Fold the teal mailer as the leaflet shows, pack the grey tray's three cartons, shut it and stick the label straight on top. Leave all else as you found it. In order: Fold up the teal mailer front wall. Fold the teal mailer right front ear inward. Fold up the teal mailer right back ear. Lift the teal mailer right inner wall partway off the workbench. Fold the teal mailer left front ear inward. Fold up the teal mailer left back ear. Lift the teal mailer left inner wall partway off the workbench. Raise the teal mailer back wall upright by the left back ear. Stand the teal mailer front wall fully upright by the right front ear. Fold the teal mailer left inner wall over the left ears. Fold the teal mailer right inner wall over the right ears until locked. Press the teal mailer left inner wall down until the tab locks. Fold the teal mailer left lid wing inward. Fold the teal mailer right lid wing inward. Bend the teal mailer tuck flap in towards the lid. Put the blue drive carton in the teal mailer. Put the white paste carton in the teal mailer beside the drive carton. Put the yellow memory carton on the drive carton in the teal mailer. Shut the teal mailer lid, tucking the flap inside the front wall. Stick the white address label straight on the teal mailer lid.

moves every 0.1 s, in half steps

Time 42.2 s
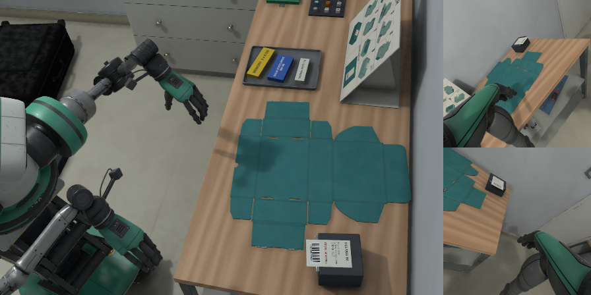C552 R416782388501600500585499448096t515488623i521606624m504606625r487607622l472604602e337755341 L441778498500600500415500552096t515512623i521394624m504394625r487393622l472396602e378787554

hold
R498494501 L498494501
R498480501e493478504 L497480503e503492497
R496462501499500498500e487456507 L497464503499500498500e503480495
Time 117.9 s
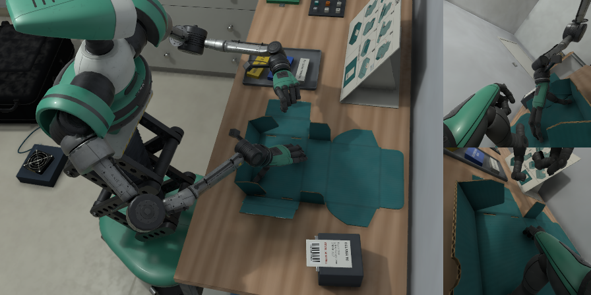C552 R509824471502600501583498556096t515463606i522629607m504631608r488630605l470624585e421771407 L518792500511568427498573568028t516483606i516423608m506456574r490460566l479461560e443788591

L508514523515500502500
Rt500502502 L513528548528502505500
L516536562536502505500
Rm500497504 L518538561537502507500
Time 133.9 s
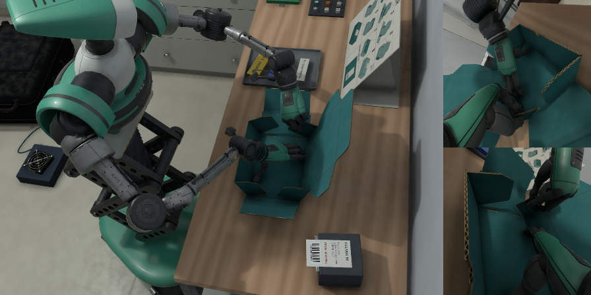C552 R509824471510599488583498556096t514464605i521630607m504631608r488630605l470624585e421771407 L528806499538593503518490598000t513465624i523451625m505450624r490457556l478458551e466769587

R491512496489500497500t502502502 L478522504
R486508495484502494500m500494503 L474530505501500504500
R484506496484502494500 L481530505501500504500
R487506497488500495500t502500500 L488526503
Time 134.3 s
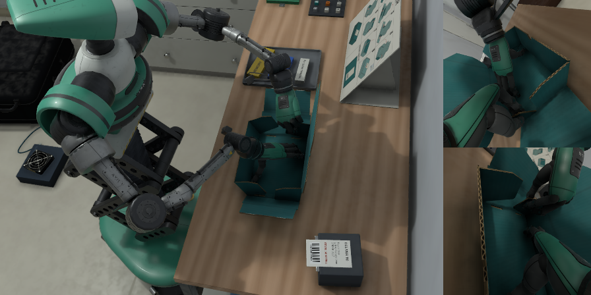C552 R508824471515596478583500556096t514466607i520630606m503629609r488630605l470624585e421772407 L524810500536593503518490598000t515464624i523452625m505450624r490457556l478458551e464771589

Ri501499501
Rt503498499m501496501
Rm502497501
Rt503498499i501499502
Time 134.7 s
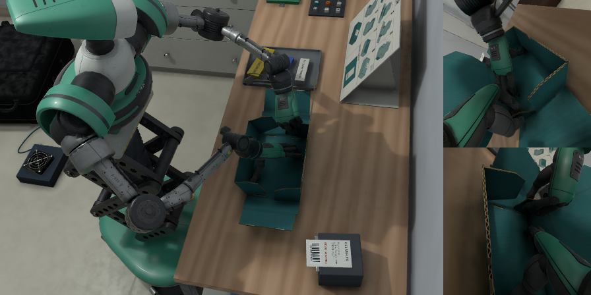C552 R507824470516596477583499556096t515464607i521630606m503628609r488630605l470624585e421772407 L523811500536593503518490598000t515464624i523452625m505450624r490457556l478458551e464771589

R496484499m502498501 L498510501
R498452499m502499501
R501416498t500499499i501499500m501501499
R499398496502496501500t499500500i500500499m499503498e513458480
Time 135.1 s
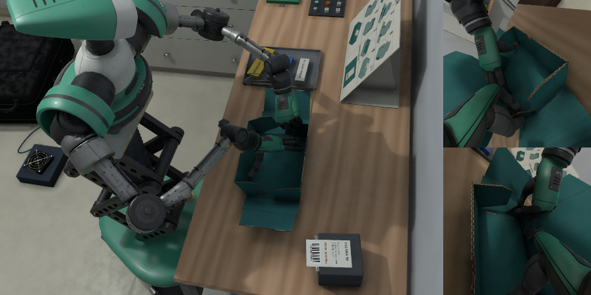C552 R507815470516596477583500556096t517463606i521629608m505627610r488630605l470624585e422769405 L523811500536593503518490598000t515464624i523452625m505450624r490457556l478458551e464771589

R492406486509488502500t498500500m499503498e498456468
R485426473514476505500
R479452466516470506500
R479468466518466506500
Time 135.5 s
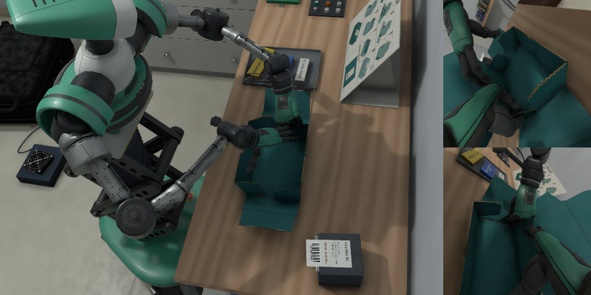C552 R503798466516598489572496569096t515463606i521630607m504630608r488630605l470624585e419761398 L523811500536593503518490598000t515464624i523452625m505450624r490457556l478458551e464771589

R481480466520466505500
R482486463520468505500
R482488463520468505500
R482488463520468505500 Lt502489497
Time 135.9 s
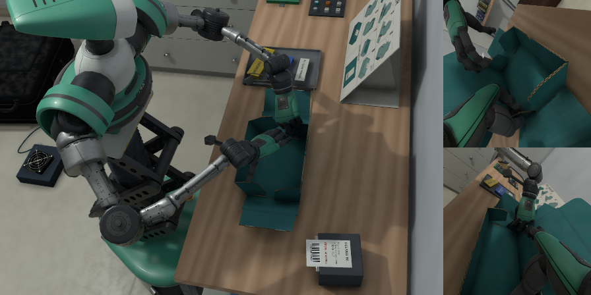C552 R500795460514599504556489582096t515463606i521630607m504630608r488630605l470624585e411759392 L523811500536593503518490598000t515464624i523452625m506450624r490457556l478458551e464771589

R481490466519468508500
R481490468518468506500
R486492477514476505500
R495496489507488502500
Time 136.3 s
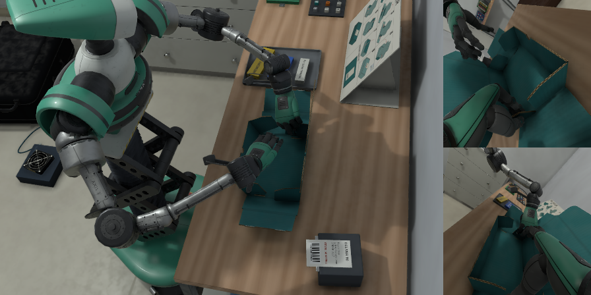C552 R495793454508598519537479590096t515463606i521630607m504630608r488630605l470624585e408760391 L523811500536593503518490598000t514464624i523452625m505450624r490457556l478458551e464771590

hold
hold
hold
Rt509506505i500501499m500501500
Rt538529511i502505497m500506501r499502499l499501499
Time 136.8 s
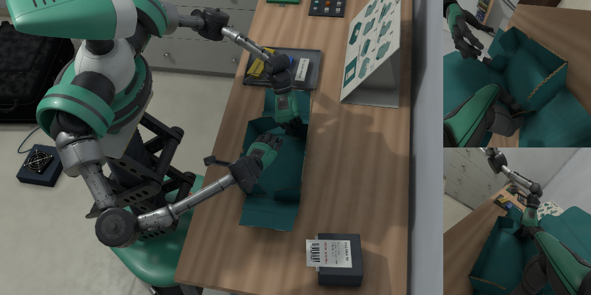C552 R496793454508598519537479591096t517464607i521630607m504630608r488630605l470624585e409760391 L523811500536593503518490598000t514464624i523452625m505450624r490457556l478458551e464771590

Rt562562503i504510493m500512500r498505499l497501499
Rt558591482i504509494m500517497r496511495l494500499
Rt520602463i503508493m500514496r496511495l492500499
Rt483582463i502505496m500510495r497506497l493500499
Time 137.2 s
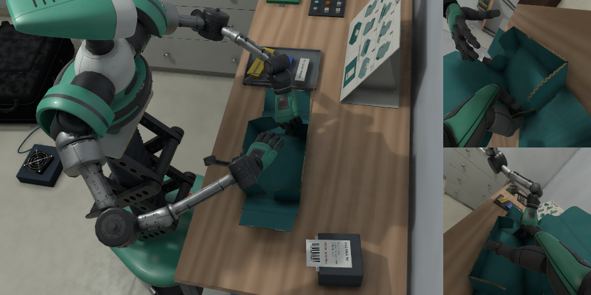C552 R496793454508598519537479591074t588556595i526641600m504649605r484642600l464623586e409760391 L523811500536593503518490598000t514464624i523452625m505450624r490457556l478458551e464771589

Rt470548478r499502499l496500499
Rt477519493r499501498l498501498
R500502500t488506499i500500499l499502497
R490524484509500496500i500501498r500501499l499503497
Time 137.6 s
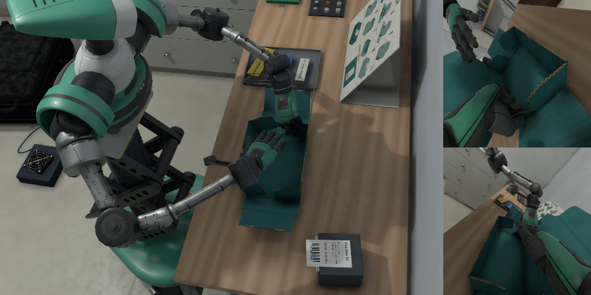C552 R496793454508598519537479591030t558603574i527644597m504654602r482644598l461622587e409760391 L523811500536593503518490598000t514464624i523452625m505450624r490457556l478458551e464771589

R474554463522502488500t498501500i500500499
R463578448531502484500
R462582444533502483500i500499501e424534493
R477580452527502487500l500499501e452534506
